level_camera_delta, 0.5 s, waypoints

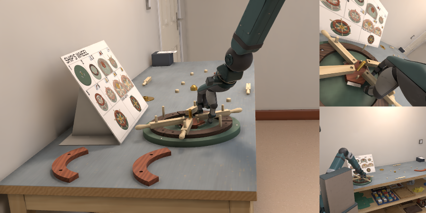R 116 379 1292, -13 99 5, -44 -10 89, 19, tips 15 23 124, 15 71 125, 7 44 70. Base. Camera 417, -2 25 97, 100 7 0

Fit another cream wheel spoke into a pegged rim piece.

R495447506501492494501t500500500m500500503 B500500500
